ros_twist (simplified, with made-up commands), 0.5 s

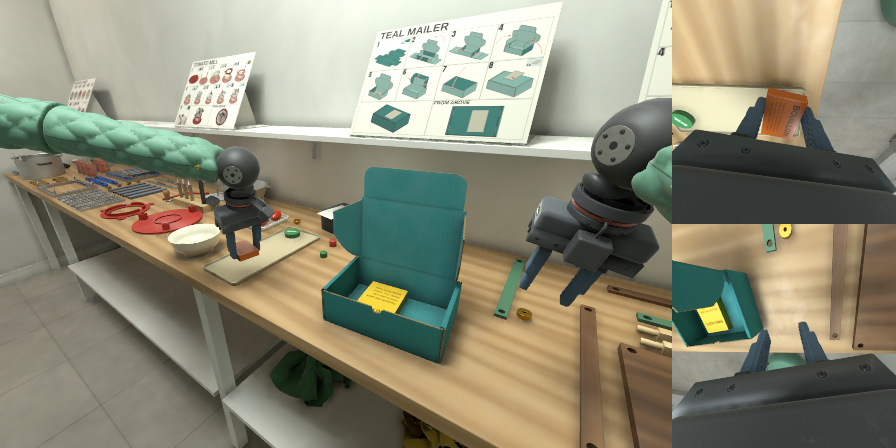R 804 -425 977, 18 20 -96, -3 -98 -21, 41. L 816 175 895, 7 16 -98, -93 36 0, 49. Base. Camera 354 -344 1229, 80 46 -39, 48 -88 -3

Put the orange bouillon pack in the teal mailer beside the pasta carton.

right_twist: {linear: {x: 0.000, y: 0.000, z: 0.000}, angular: {x: 0.00, y: 0.00, z: 0.00}}
right_gripper: {position: 0.041}
left_twist: {linear: {x: -0.030, y: -0.226, z: 0.035}, angular: {x: 0.00, y: -0.01, z: -1.38}}
left_gripper: {position: 0.042}
cmd_vel: {linear: {x: 0.000, y: 0.000}, angular: {z: 0.000}}
